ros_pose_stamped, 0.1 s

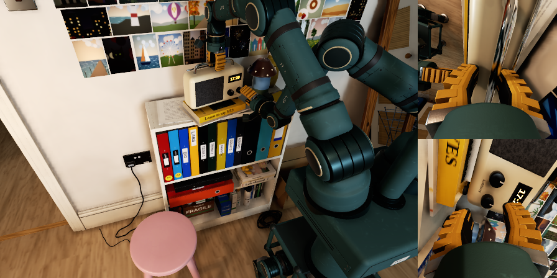R 580 149 960, 98 20 0, -10 49 87, 46. L 657 263 1075, 0 0 -100, 98 20 -1, 29. Camera -241 579 1459, 74 -24 -63, -31 -95 0
right_pose: {position: {x: 0.5796, y: 0.1494, z: 0.9604}, orientation: {x: 0.290, y: 0.645, z: 0.414, w: 0.573}}
right_gripper: {position: 0.0464}
left_pose: {position: {x: 0.6572, y: 0.2628, z: 1.0752}, orientation: {x: -0.631, y: -0.776, z: 0.002, w: 0.001}}
left_gripper: {position: 0.0286}

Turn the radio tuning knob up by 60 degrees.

right_pose: {position: {x: 0.5823, y: 0.1495, z: 0.9605}, orientation: {x: 0.290, y: 0.645, z: 0.414, w: 0.573}}
right_gripper: {position: 0.0451}
left_pose: {position: {x: 0.6584, y: 0.2629, z: 1.0773}, orientation: {x: -0.631, y: -0.776, z: 0.002, w: 0.000}}
left_gripper: {position: 0.0270}
